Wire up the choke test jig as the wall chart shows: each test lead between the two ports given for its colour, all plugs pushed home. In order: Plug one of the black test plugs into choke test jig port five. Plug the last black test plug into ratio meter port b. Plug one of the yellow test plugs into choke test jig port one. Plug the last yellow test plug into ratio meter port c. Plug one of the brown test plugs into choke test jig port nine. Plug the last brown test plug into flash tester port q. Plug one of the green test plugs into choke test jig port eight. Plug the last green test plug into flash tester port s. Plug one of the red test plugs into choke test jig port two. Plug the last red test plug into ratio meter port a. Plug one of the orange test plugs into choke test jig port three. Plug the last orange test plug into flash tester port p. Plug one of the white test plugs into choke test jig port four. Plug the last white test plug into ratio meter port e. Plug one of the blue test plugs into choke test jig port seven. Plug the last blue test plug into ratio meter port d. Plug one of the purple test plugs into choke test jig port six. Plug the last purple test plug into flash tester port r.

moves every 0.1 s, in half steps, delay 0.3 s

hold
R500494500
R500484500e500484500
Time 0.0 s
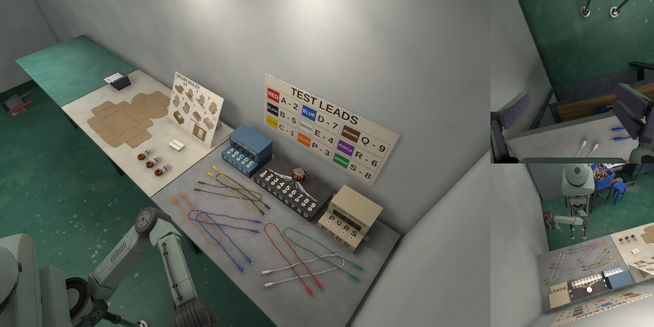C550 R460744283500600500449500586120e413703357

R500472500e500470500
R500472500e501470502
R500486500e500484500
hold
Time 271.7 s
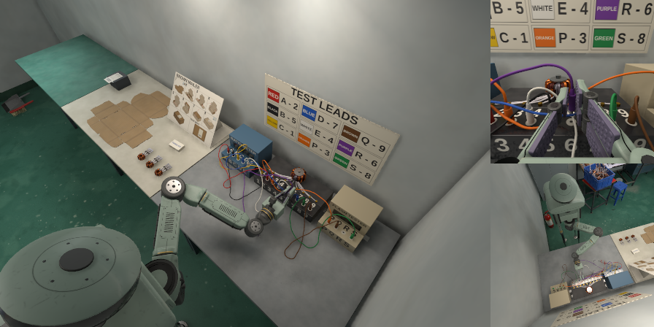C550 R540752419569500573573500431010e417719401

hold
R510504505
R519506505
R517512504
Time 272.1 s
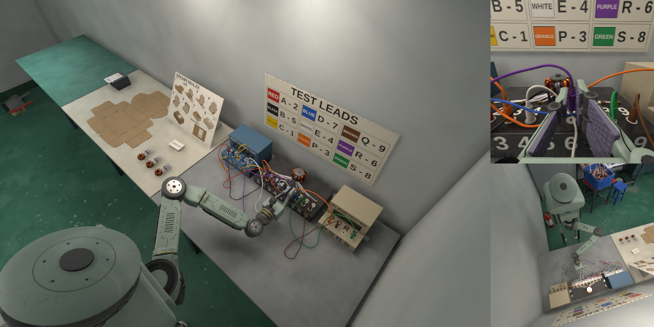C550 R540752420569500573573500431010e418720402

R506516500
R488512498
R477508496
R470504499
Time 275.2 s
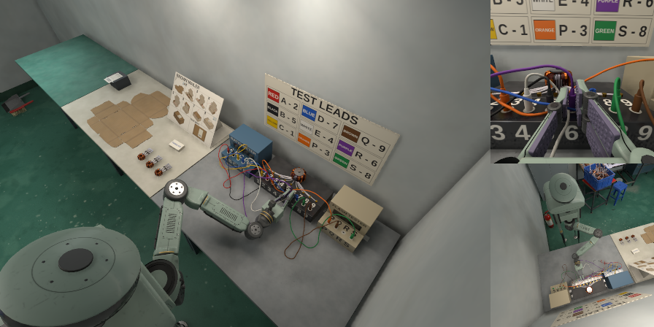C550 R539758420569498573573499431010e418725402

hold
hold
hold
R499502496
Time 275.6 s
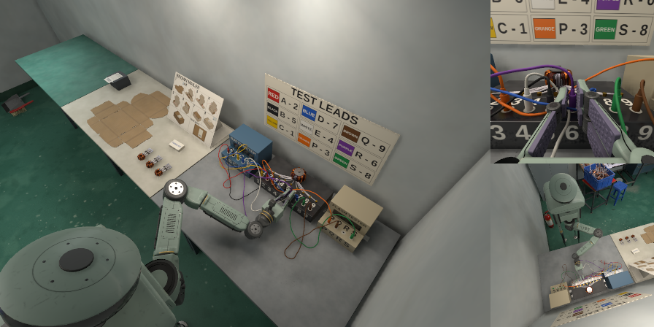C550 R539758420569500573573499431013e418724402

R481498479e492486497
R463492461499498503500
R447484448489490511500
R443480443476482520500
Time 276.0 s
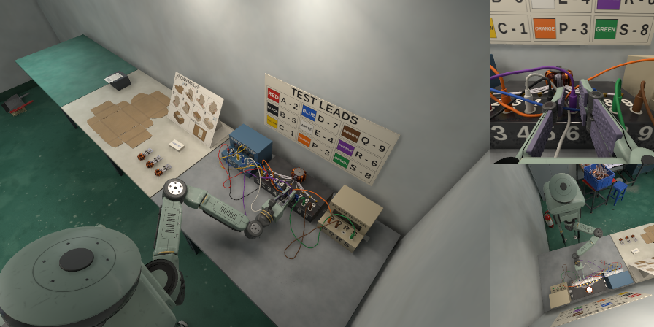C550 R539758420569501573573500431022e417724402

R451486453462474530500e505460491
R466490468454468535500e528466493
R475492475444464537500
R475492475437462536514
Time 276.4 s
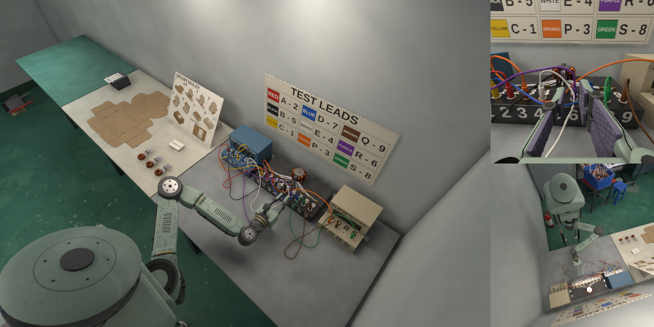C550 R530754410563512576577499436022e414717401

R477490475433460531500
R479488474430460525500
R479486474428458520500e541490495
R479484474430454514500e529478491
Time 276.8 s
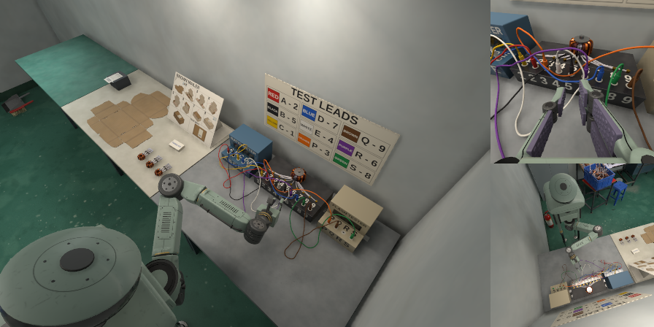C550 R523752404535555575591500458023e421711399

R482478475432450507500e521486494
R485476478434450502500e507486495
R486468482442442495500e496484495
R488460485458434491500e488486496
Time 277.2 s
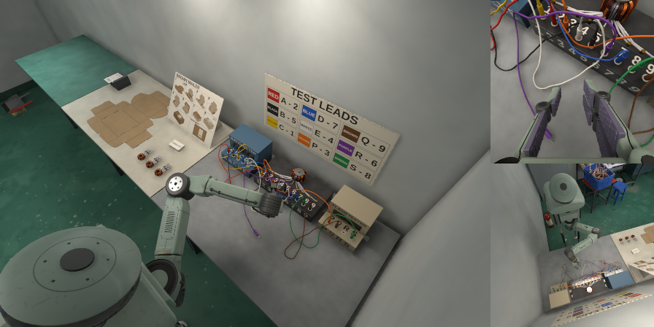C550 R519750400509587549599499484036e429708398

R485456484476426492500
R479456485490420497500
R469462482498420501500
R459468478500416500500
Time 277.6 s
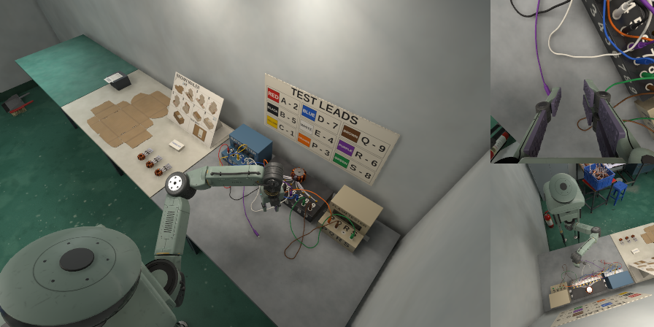C550 R515743395499600504595500530036e429706397

R451478474500420500500
R448488471500428500500
R457506478501444502500e452480487
R473524487499466503500e469492493
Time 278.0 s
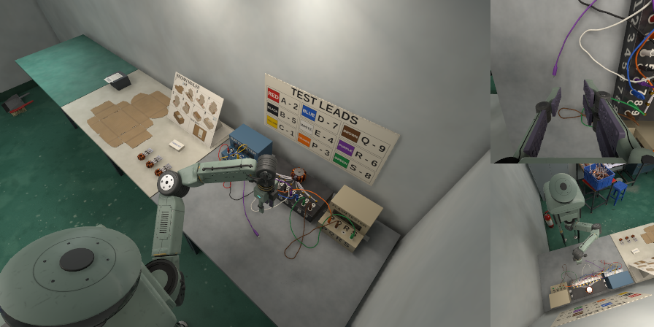C550 R510735391500600500567500574036e422700395

R490526495498484501500
hold
R500502500
hold
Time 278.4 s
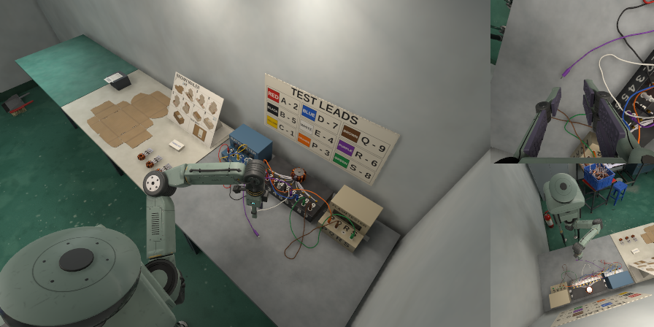C550 R500735386500600500524500597036e413696393

hold
R501516497500512500500
R500536494500528500500
R498554490500548500500e501542519
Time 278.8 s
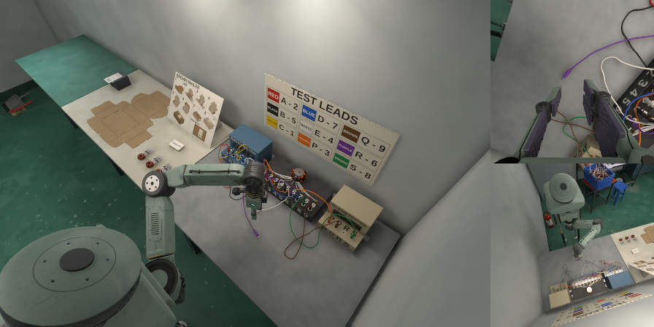C550 R500737386500600500522500598036e412696393

R500564489500566500500e502550521
R499568487500574500500e502558523
R499568487500572500500e504558520
R500558489500552500500e501544514
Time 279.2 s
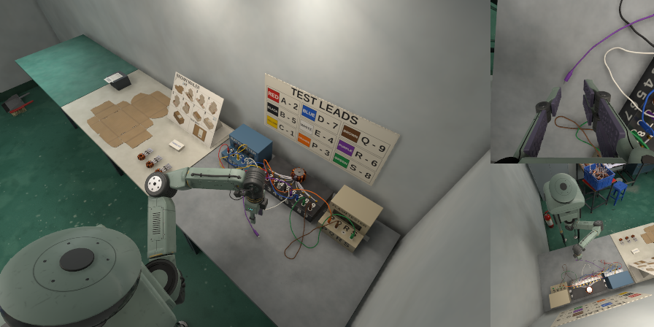C550 R500745384500600500546500589036e412701395

R499548492500530500500e499532509
R500530496500514500500
R499512498
hold
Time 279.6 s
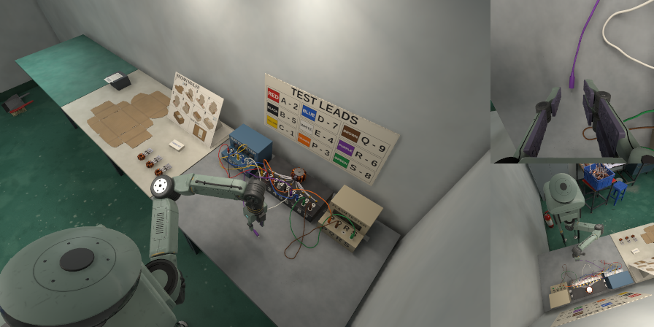C550 R500759382500600500581500559036e413713399

hold
R494524511500500500486
R488546520
R491552516499498498500
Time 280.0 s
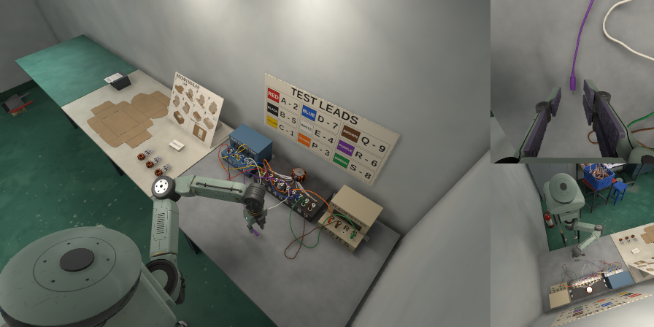C550 R500762382500600500583500556036e413715400

R496546506e488520503
R498534501500500500500
R498520501500500500495
R500510500
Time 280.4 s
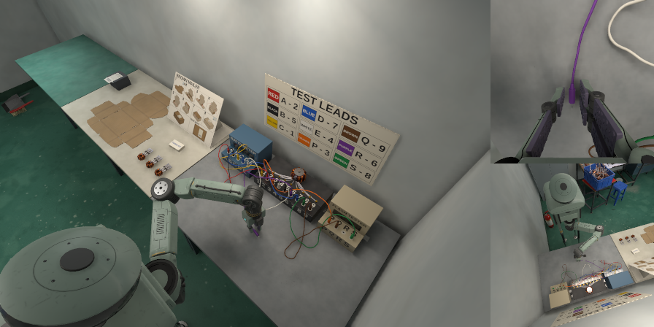C550 R498771384500600500582500557021e410720401

R500502500500500500482
R500500500
hold
hold
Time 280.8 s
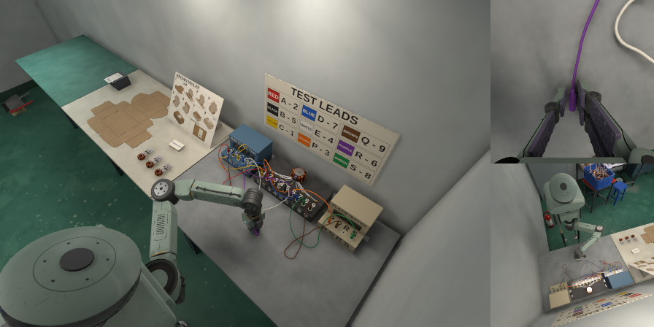C550 R498774384500600500582500557016e409722401

hold
hold
hold
hold
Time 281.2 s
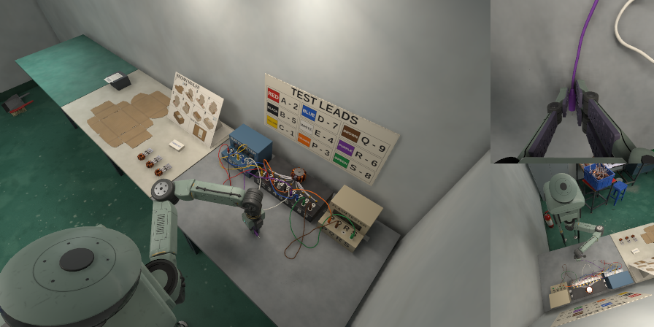C550 R498774384500600499582500557011e409722401

R501472502506502498500
R501440502517508493500
R501406502540518482500e476436482
R504380505563528469500e456420470
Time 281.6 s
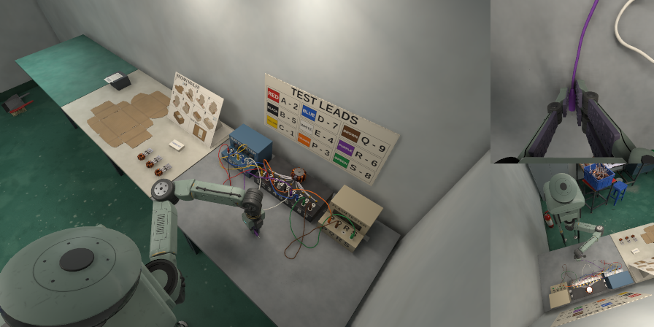C550 R498774385500600500583500556011e409722401

R515370500571532463500e459426467
R531374492570532466500e478438472
R567402478562534478500e539464495
R599432463556538489500e592480509
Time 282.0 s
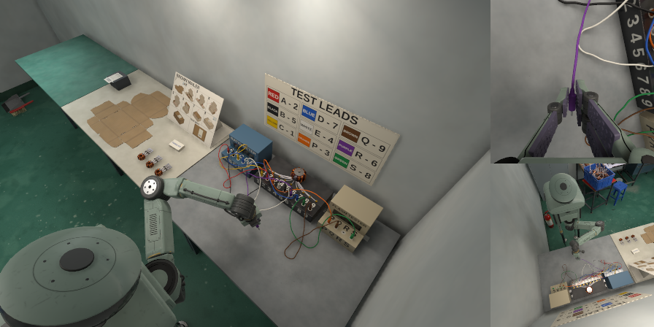C550 R499752385519593533587469538010e404710397

R619462453552538497500e627490510
R628476448551538499500e641496503
R626484448548534501500e634496492
R628486448546532501500e629502484
